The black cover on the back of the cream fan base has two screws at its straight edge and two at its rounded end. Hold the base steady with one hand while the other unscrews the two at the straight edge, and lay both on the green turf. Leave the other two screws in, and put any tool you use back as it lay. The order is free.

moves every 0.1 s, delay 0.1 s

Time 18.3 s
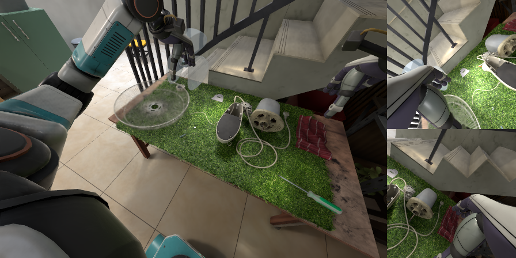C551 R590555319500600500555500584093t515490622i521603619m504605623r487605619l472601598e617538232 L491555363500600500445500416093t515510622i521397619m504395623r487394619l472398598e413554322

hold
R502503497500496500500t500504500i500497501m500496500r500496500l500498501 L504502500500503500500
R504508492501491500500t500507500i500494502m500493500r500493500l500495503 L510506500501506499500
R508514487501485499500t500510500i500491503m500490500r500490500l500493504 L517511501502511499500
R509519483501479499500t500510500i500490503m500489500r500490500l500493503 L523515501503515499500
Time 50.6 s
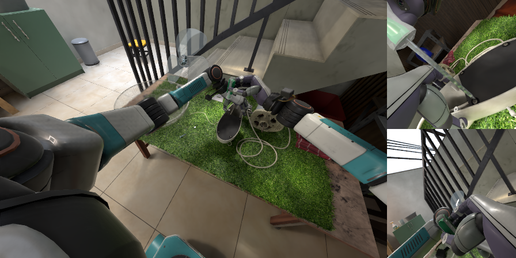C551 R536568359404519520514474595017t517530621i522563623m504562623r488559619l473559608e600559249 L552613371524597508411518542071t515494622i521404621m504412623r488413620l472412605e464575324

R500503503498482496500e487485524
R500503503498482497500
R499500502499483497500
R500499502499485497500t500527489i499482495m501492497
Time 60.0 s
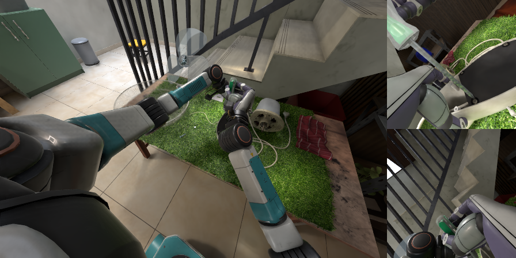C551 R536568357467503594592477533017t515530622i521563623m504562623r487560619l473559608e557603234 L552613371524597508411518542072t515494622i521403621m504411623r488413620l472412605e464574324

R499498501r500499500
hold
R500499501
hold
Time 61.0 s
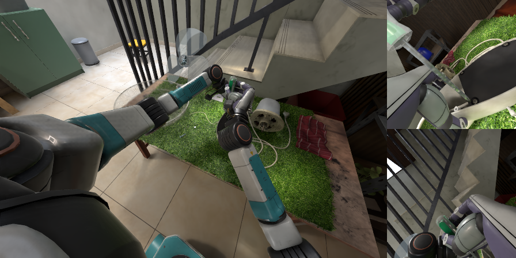C551 R536567358466503594591477534018t515530622i521563623m505562623r488560619l473559608e558602235 L552613371524597508411518542071t515494622i521405621m504412623r488413620l472412605e464574324

R502499500499488498500
R502499500499485497500
R502499500499485497500
R502499500499485497500
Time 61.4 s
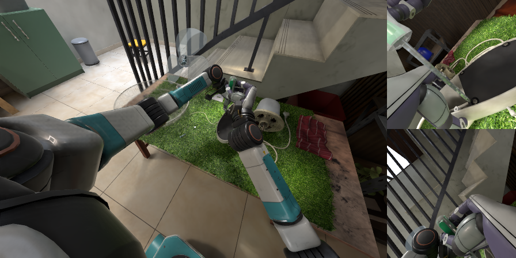C551 R536567358450505586583475550018t515530622i521563623m505562623r488560619l473559608e570598234 L552613371524597508411518542071t515494622i521405621m504412623r488413620l472412605e464574324

R502499501498484497500
R502499501498484497500e539473504
R502499501499484498500
R502499500499484498500
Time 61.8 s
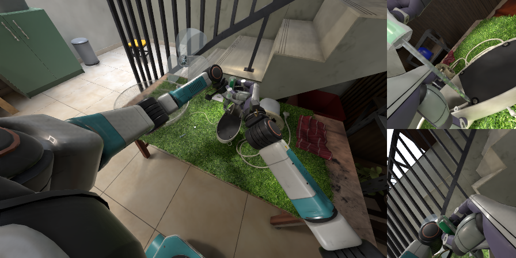C551 R536567358433509574570473566018t515530622i521563623m505562623r488560619l473559608e583591235 L552613371524597508411518542071t515494622i521405621m504411623r488413620l472412605e464574324

R502500501499484497500
R502499501499485497500
R501499501499488498500
R501499500499491498500
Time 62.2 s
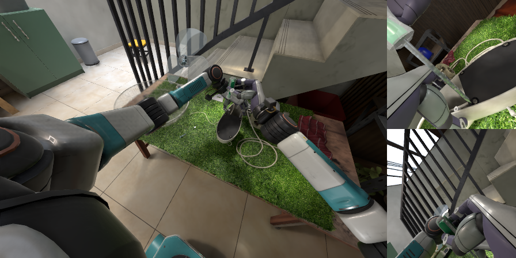C551 R536567358418512556552472581018t515530622i521563623m505562623r488560619l473559608e594579237 L552613371524597508411518542071t515494622i521405621m504411623r488413620l472412605e464574324

R501499500499495499500
hold
hold
R500500498
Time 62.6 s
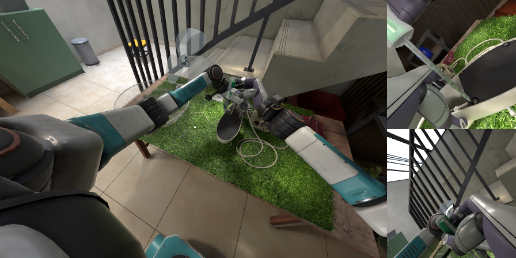C551 R536567358414514549544473586018t515530622i521563623m505562623r488560619l473559608e598573239 L552613371524597508411518542071t515494622i521405621m504411623r488413620l472412605e464574324

R499500496t503528487
hold
R500500499
R500501500
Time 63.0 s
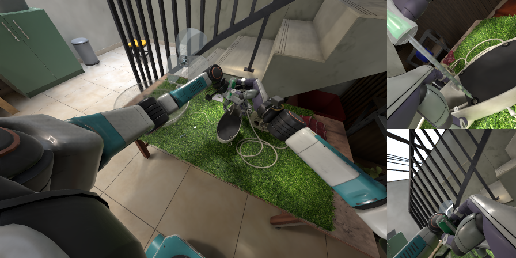C551 R536568357414514549544473585017t515530621i521563623m505562623r488560619l473559608e598574238 L552613371524597508411518542071t515494622i521405621m504411623r488413620l472412605e464574324

R500501500
R500501500
R500501500
R500501500
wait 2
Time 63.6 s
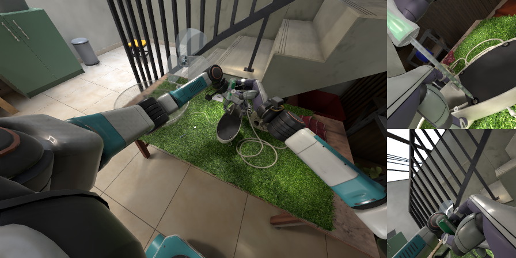C551 R536568357414514549544472585017t516530621i521563623m505562623r488560619l473559608e598574238 L552613371524597508411518542071t515494622i521405621m504411623r488413620l472412605e464574324

R500501501
hold
R500501501
R500501501
R500501501
Lt501485499i501504501m499507499
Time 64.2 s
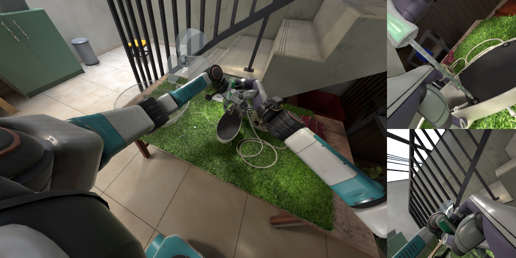C551 R536568358414514549544472585017t516530621i521563623m505562623r488560619l473559608e598574239 L552613371524597508411518542071t515494622i521405621m504411623r488413620l472412605e464575324

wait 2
R500501501
R501501502
R501501502
R500501502
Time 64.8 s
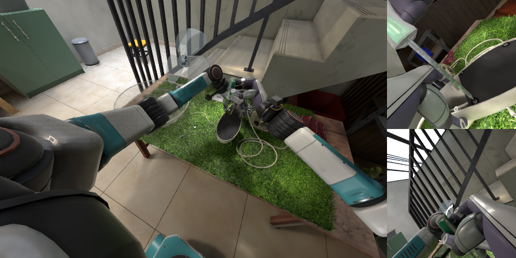C551 R536568358414514549544472585017t516530621i521563623m505562623r488560619l473559608e598574239 L552613371524597508411518542071t515494622i522404621m503411623r488413620l472412605e464574324

hold
hold
R500501500
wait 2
R500501500500502500500
R500501499500505500500t501527489r500499500
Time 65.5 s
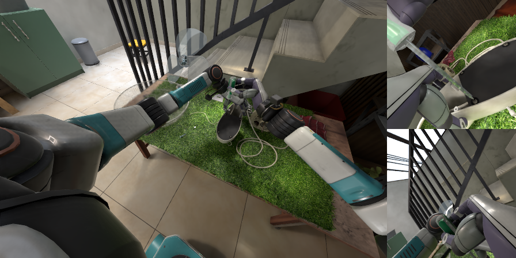C551 R536568359414514549544472585017t516530621i521563623m505562623r488559619l473559608e597574240 L552613371524597508411518542071t515494622i522404621m503412623r488413620l472412605e464574324

R499501498501508501500
R499501498501510502500
R499501499501509502500
R500501499501507501500
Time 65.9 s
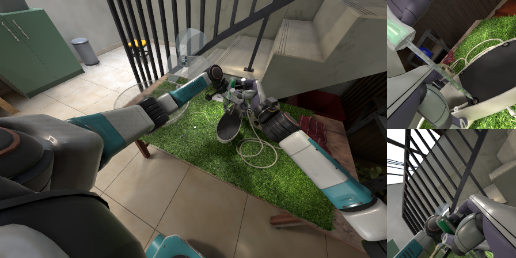C551 R536568358419512558553472580017t516530621i521563623m505562623r488560619l473559608e593580237 L552613371524597508411518542071t515494622i522404621m503412623r488413620l472412605e464574324

hold
hold
hold
hold
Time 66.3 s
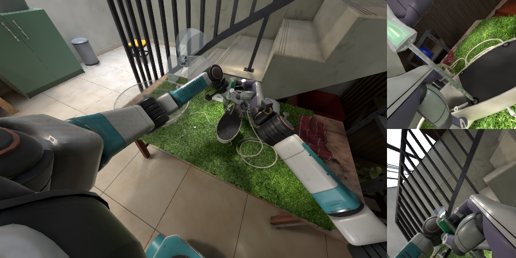C551 R536568358423511563558472576017t516530621i521563623m505562623r488560619l473559608e590584236 L552613371524597508411518542071t515494622i522404621m503412623r488413620l472412605e464574324

R500503500
R500506501
R501505502499496499500
R501504502498490498500
R502504502498486497500 Lt502485499i499505501m501507500
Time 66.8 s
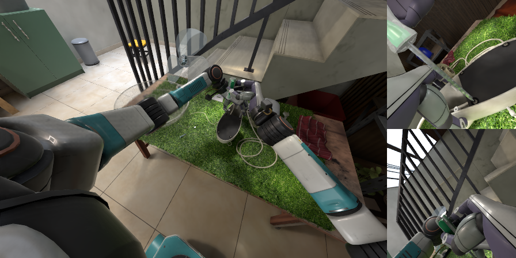C551 R536569359420512559554472579017t517530621i521563623m505562623r488560619l473559608e593580238 L552613371524597508411518542071t515494622i522404621m503412623r488413620l472412605e464575324

R502504503498483497500
R502504503498482497500
R502504503497482497500
R502504503497482497500t499527488m500492497r500498500e504471519
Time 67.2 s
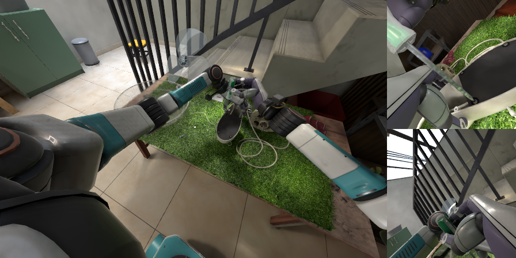C551 R536569359410515541535471589017t517530622i521563623m505562623r488559619l473559608e599569243 L552613371524597508411518542071t515494622i521404621m504412623r488413620l472412605e464575324

R501504503498482497500
R500504502498481496500
R501504503497481496500
R500505503497481496500
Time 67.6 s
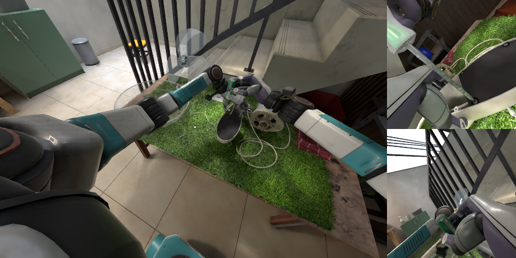C551 R536569359403520515509473596018t517530622i521563623m505562623r488559619l473559608e599558251 L552613371524597508411518542071t515494622i521404621m504412623r488413620l472412605e464575324

R499505503498481496500
R499505502498484497500
R500505501498487497500t498527488r500497499
R500505500
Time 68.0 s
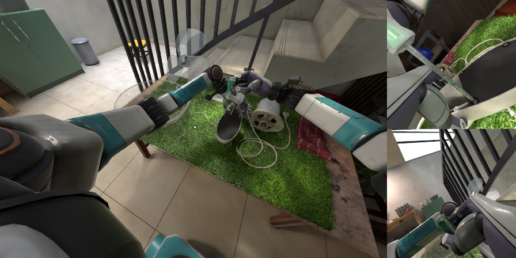C551 R536569360404524487481476595018t517530622i521563623m505562623r488559619l473559608e588550265 L552613371524597508411518542071t516494622i521404621m504412623r488413620l472412605e464575324

R500505500499497499500
L501500500
R499505500 L500500500
R499505499
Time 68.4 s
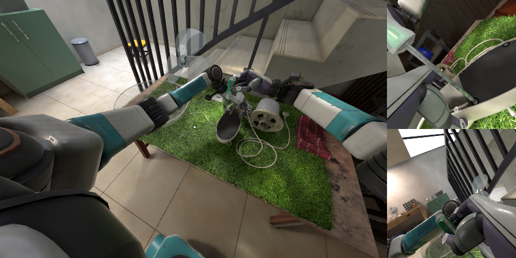C551 R536569360405525482476476594018t517530622i521563623m505562623r487559619l473559608e586550267 L552613371524597508411518542071t515495622i521405621m504412623r488413620l472412605e464575324

R500503499
R500502499500501499500
R500502498500506500500
R502502497501512502500
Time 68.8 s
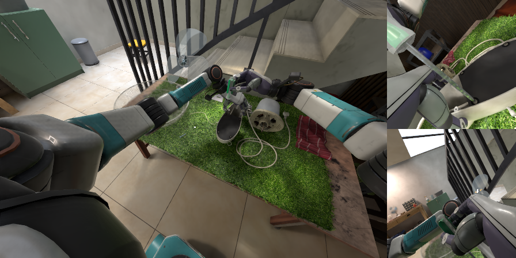C551 R536568360405525483477476594018t517530622i521563623m505562623r487559619l473559608e587549266 L552613371524597508411518542071t515494622i521404621m504412623r488413620l472412605e464575324

R502502496501517503500
R501502496501520503500
R501502496501520503500t498527488
R501502496502519503500
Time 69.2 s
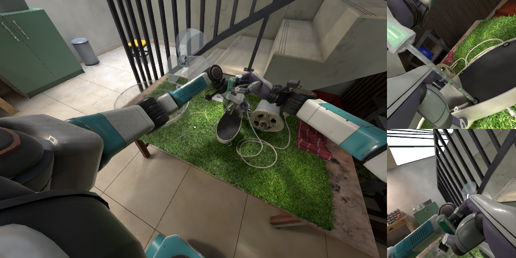C551 R536568359403522506500474597017t516530621i521563623m505562623r487559619l473559608e597554255 L552613371524597508411518542071t515494622i521404621m504412623r488413620l472412605e464575324

R500502497502518503500
R499502497501518503500
R499502497501519503500
R499502496502519503500
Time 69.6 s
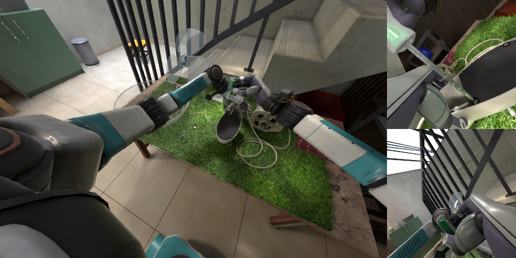C551 R536568359408517535530473591017t516530621i521563623m505562623r487559619l473559608e600567243 L552613371524597508411518542071t516494622i521404621m504412623r488413620l472412605e464575324

R499502496502520503500
R499501497502521503500 L500500500
R499501497502523503500 L500500500
R498502497502525504500e451549487
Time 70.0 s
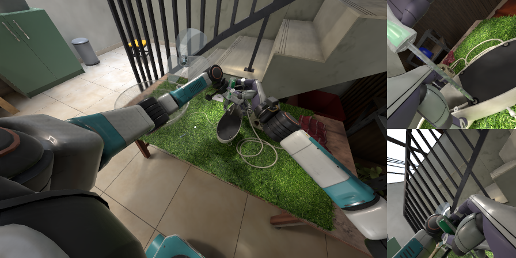C551 R536568359419513558553472580017t515531621i521563623m505562623r487560620l473559608e593580238 L552613371524597508411518542071t515494622i521404621m504411623r488413620l472412605e464574324

R498502497503526505500
R498502497503527505500
R497502497502528504500e422534495 L500500500
R497502497502529504500e430521501
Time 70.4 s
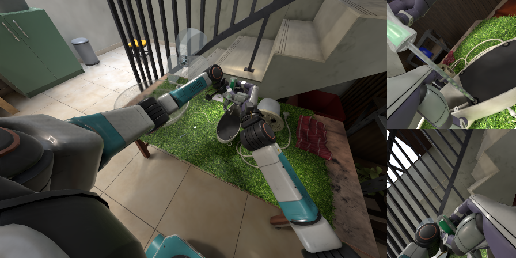C551 R536568358450505586583475550017t515531621i521563623m505562623r487560619l473559608e561602233 L552613371524597508411518542071t515494622i521404621m504411623r488413620l472412605e464575324

R497503498502530505500e448507509
R496503498502529505500e466497518
R496502499503527504500e477491523
R497502500503525504500e482488526
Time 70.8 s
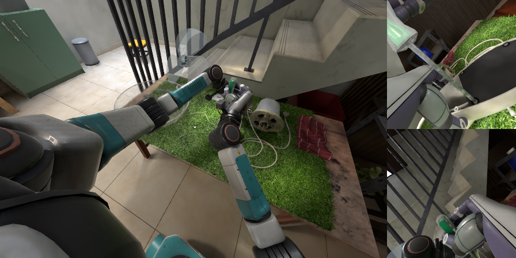C551 R536569358489501599597480511017t515531621i521563623m505562623r487560620l473559608e545602239 L552613371524597508411518542071t515494622i521404621m504412623r488413620l472412605e464575324

R497502500502521503500e487487525
R497502499501516502500e491488520 Lt500485499i501505501m499507499
R499502500500509502500
Rt499526489r501496499
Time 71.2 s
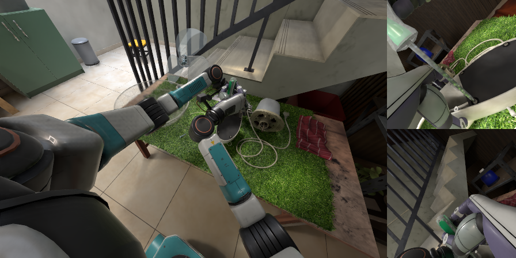C551 R536569357516498599597484484017t515531621i521563623m505562623r487560620l473559608e541598247 L552613371524597508411518542071t515494622i521404621m504412623r488413620l472412605e464575324

hold
hold
R500504500500501499500e504499502
R500506501500500499500e510498503
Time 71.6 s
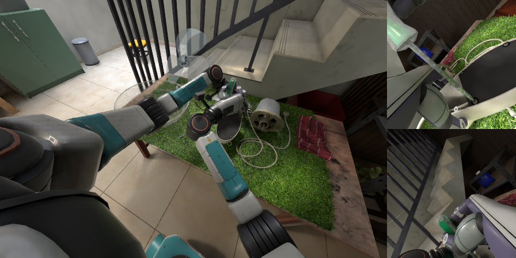C551 R536569357517498599597484483017t515531621i521563623m505562623r488560620l473559608e541598248 L552613371524597508411518542071t515494622i522404621m503412623r488413620l472412605e464575324

R502505501499493499500e527498500
R504504501498484498500e546497494
R506504500497477496500e552500484
R505504502496471495500 L501500500
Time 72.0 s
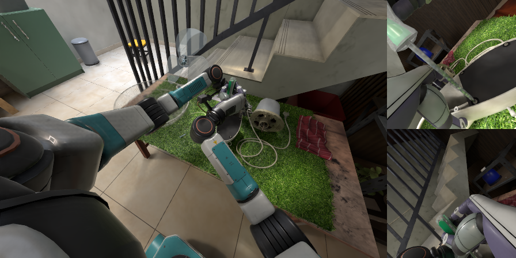C551 R536569358502498600598481498017t516531621i521563623m505562623r488559620l473559608e557597245 L552613371524597508411518542071t515495622i522405621m503412623r488413620l472412605e464575324

R505504503496467495500 L500500500
R505504503497466494500e563480483
R504503502497466494500e564469489 L500500501
R504503503496466495500e556464493
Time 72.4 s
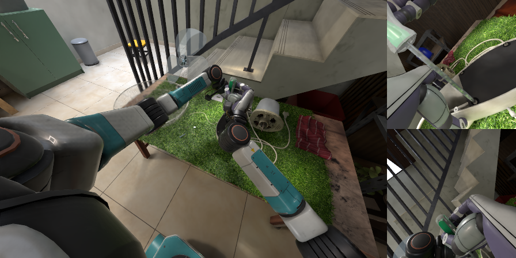C551 R536569359461503592589475538017t516530621i521563623m505562623r488559620l473559608e575593240 L552613371524597508411518542071t515494622i522405621m503412623r488413620l472412605e464575324

R504503503496468495500e544465496
R504503503496470495500e532467501 L500500500
R503504503497472495500e521473505
R504504503497474496500 L501500500t502485499i500504501m500507500
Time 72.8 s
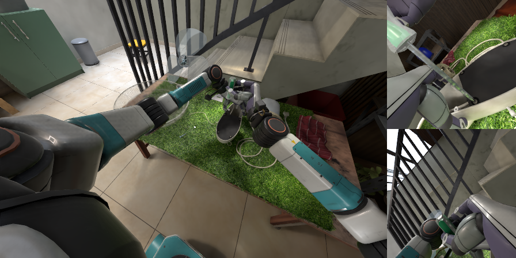C551 R536569359425511565560472575017t516530621i521563623m505562623r488559620l473559608e594578238 L552613371524597508411518542071t515494622i522404621m503412623r488413620l472412605e464575324

R503504503497475496500
R503504503497477496500
R502504503497478496500
R501505503497478496500
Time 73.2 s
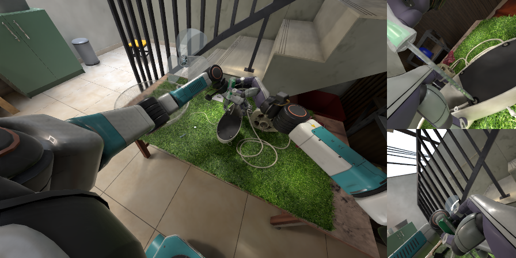C551 R536568359407517534528472592017t516530621i521563623m505562623r488559620l473559608e598570244 L552613371524597508411518542071t515494622i521404621m503412623r488413620l472412605e465574324

R500505504497477496500
R500505504498476496500
R499505503498477496500 L500500500
R498505502498481496500
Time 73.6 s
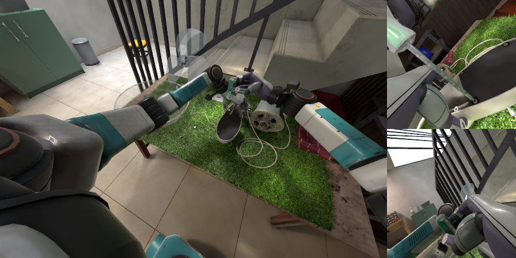C551 R536568360403523497490474596017t516530622i521563623m505562623r488559620l473559608e590559260 L552613371524597508411518542071t515494622i521404621m503412623r488413620l472412605e464575324

R499503501498489497500t497526489r500495498
R500501499499497499500
R501501498500505501500
R500501497501512502500
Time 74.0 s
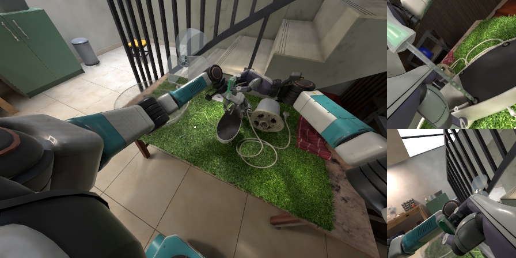C551 R536568359405525484478476595017t516530622i521563623m505562623r487559619l473559608e586556264 L552613371524597508411518542071t515494622i521404621m503412623r488413620l472412605e464575324

R500502496501517502500
R501501496501520503500
R501501496502520503500
R500501496502519503500
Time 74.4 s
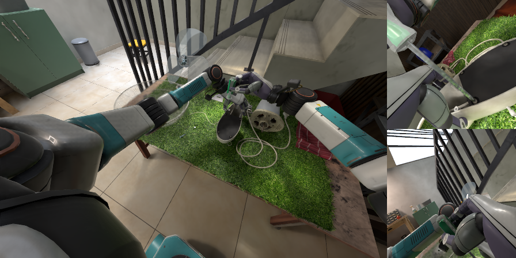C551 R536568359403522510504474597017t515530621i521563623m505562623r487559619l473559608e596564250 L552613371524597508411518542071t515494622i522404621m503411623r488413620l472412605e464574324

R499502497502518503500
R499502497502518503500
R499501497501518503500
R500501497501519503500
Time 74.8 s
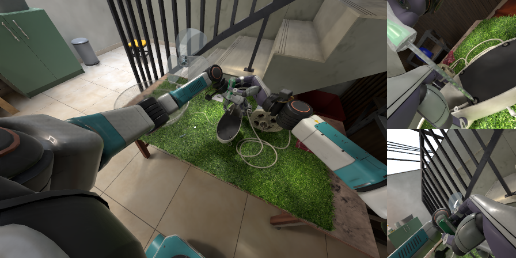C551 R536568359407517533528472592017t515530621i521563623m505562623r487559619l473559608e598569244 L552613371524597508411518542071t515494622i522404621m503411623r488413620l472412605e464574324

R499501497502520503500
R498501496502521503500e492518491
R498501496502522503500e488520494
R497501497503524504500e480524498
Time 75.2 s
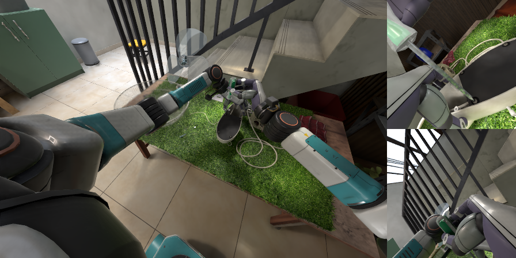C551 R536568358420513559554473579017t515530621i521563623m505562623r487559619l473559608e597574239 L552613371524597508411518542071t515494622i522404621m503411623r488413620l472412605e464574324

R497501497503526504500
R496501497502527504500
R496501497502528504500e459528507
R496501497503528505500e454525511
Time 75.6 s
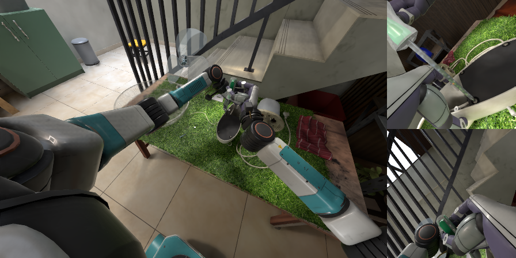C551 R536568358451506587584475549017t515530621i521563623m505562623r487559619l473559608e582588240 L552613371524597508411518542071t515494622i522404621m503412623r488413620l472412605e464574324

R496501498503528505500e449521514
R495501499503528504500e447515517 L500500500
R495501500502527504500e452506521 Lt501485499i499505501m501507499
R495501500502525504500e464495525
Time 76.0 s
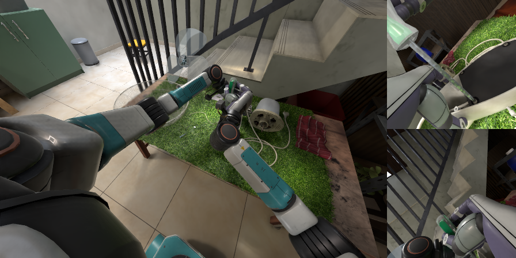C551 R536568358485501599597479515017t515530621i521563623m505562623r487559619l473559608e566594245 L552613371524597508411518542071t515494622i522404621m503411623r488413620l472412605e464574324

R496501500502520503500e476488525
R498501500501515502500e484488521
R499501500500509501500
R500501500
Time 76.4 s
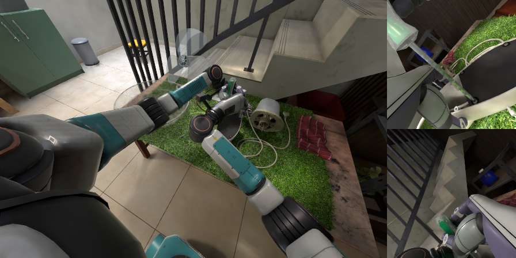C551 R536568358515498599597484485017t515530621i521563623m505562623r487559619l473559608e555591254 L552613371524597508411518542071t515494622i521404621m504411623r488413620l472412605e464575324

R501501500500501500500
Rt500526489m499492496
hold
R501504500e504497501
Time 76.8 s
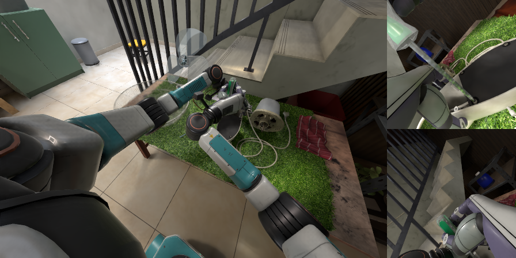C551 R536568357518498598597484482017t515530621i521563623m504562623r487559619l473559608e553590255 L552613371524597508411518542071t515494622i521404621m504411623r488413620l472412605e464575324

R501506501500498500500e509495502
R502505501499492499500e520498496 L500500500
R504504501497484498500e531502487
R505504502497476496500e544500480
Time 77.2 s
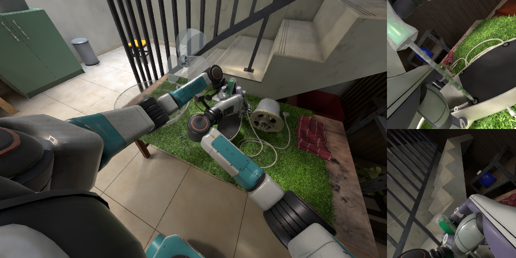C551 R536569358510498599598483489017t516530621i521563623m504562622r487559619l473559608e562589254 L552613371524597508411518542071t515494622i521404621m504411623r488413620l472412605e464575324

R505504502497470495500e554493477
R505504502496467495500
R505504503496466495500e548488472
R504504503496466495500t498527489m501493498r501497499e536493471
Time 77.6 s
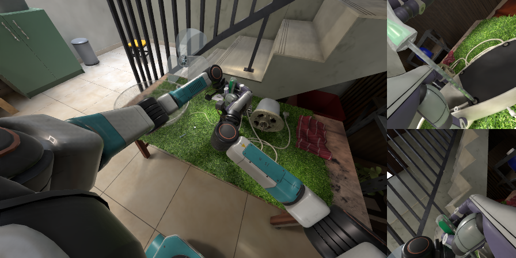C551 R536568358474501596594477526017t516530622i521562623m504561622r487558619l473559608e578586247 L552613371524597508411518542071t515494622i521404621m504411623r488413620l472412605e464575324

R504504502496466495500e529492477
R503503502497467495500
R503503503497469495500
R503503503497471495500
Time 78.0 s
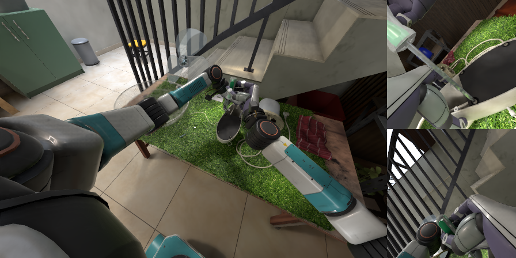C551 R536568359428510569565472571017t516530622i521562623m504561623r488559619l473559608e595578239 L552613371524597508411518542071t515494622i521404621m504411623r488413620l472412605e464575324

R503504502497473496500
R502504502497475496500
R501504502498477496500
R500504502498477496500 L500500500
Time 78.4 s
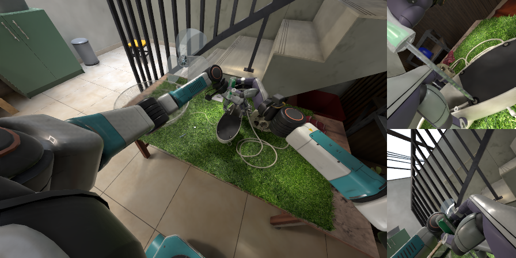C551 R537568359410516541536472589017t516530622i521563623m504561623r488559619l473559608e598571242 L552613371524597508411518542071t515494622i521404621m504411623r488413620l472412605e464575324

R500504503498477496500e490488524
R501505503497476496500
R500505503497476495500
R500505503498478496500
